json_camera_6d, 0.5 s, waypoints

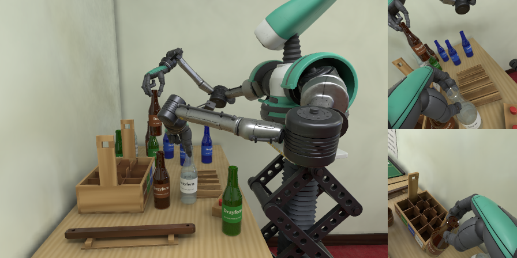R -169 -153 1099, 4 99 -11, -90 -1 -45, 21, tips 15 29 124, 24 65 125, 6 65 125, -10 43 56, -22 41 51. L -17 70 831, 21 86 46, 16 44 -88, 20, tips 15 -29 124, 24 -65 125, 5 -63 124, -10 -41 58, -22 -41 53. Base. Camera 1238, -1 -98 -21
{"right": {"position": [-0.169, -0.153, 1.099], "rotation": [0.444, -0.117, -0.889, -0.895, -0.009, -0.446], "gripper": 0.021, "thumb": [0.015, 0.029, 0.124], "index": [0.024, 0.065, 0.125], "middle": [0.006, 0.065, 0.125], "ring": [-0.010, 0.043, 0.056], "little": [-0.022, 0.041, 0.051]}, "left": {"position": [-0.017, 0.070, 0.831], "rotation": [0.963, -0.264, 0.047, 0.164, 0.438, -0.884], "gripper": 0.020, "thumb": [0.015, -0.029, 0.124], "index": [0.024, -0.065, 0.125], "middle": [0.005, -0.063, 0.124], "ring": [-0.010, -0.041, 0.058], "little": [-0.022, -0.041, 0.053]}, "base": [0.000, 0.000, 0.000]}

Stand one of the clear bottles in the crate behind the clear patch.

{"right": {"position": [-0.199, -0.118, 0.984], "rotation": [0.309, -0.095, -0.946, -0.951, -0.041, -0.307], "gripper": 0.007, "thumb": [0.019, 0.052, 0.116], "index": [0.022, 0.055, 0.122], "middle": [0.006, 0.055, 0.121], "ring": [-0.010, 0.043, 0.055], "little": [-0.021, 0.041, 0.051]}, "left": {"position": [-0.018, 0.069, 0.832], "rotation": [0.963, -0.264, 0.047, 0.163, 0.439, -0.884], "gripper": 0.006, "thumb": [0.017, -0.052, 0.116], "index": [0.022, -0.051, 0.121], "middle": [0.006, -0.054, 0.121], "ring": [-0.010, -0.042, 0.056], "little": [-0.021, -0.041, 0.053]}, "base": [0.000, 0.000, 0.000]}
